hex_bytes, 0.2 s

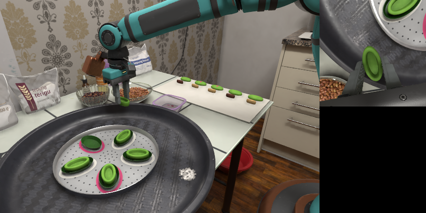R -143 342 720, 0 100 1, -64 1 -77, 32. Camera 449, -1 46 89, 100 2 0

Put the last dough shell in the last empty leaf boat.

857A5980580A80080FBB8
